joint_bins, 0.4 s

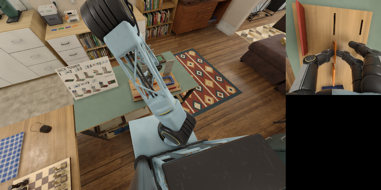R joints -38 42 -49 136 83 43 -79, 524 26 60, 10 21 -97, 99 1 11, 0, tips 0 -8 174, 30 54 178, 0 15 175, -30 54 178. Torso joints 509. Camera -4 187 844, 48 -12 -87, -25 -97 0

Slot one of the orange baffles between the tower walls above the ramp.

120 118 117 128 111 130 142 0 128 128 128 128 128 128 128 128 128 128 128 128 129
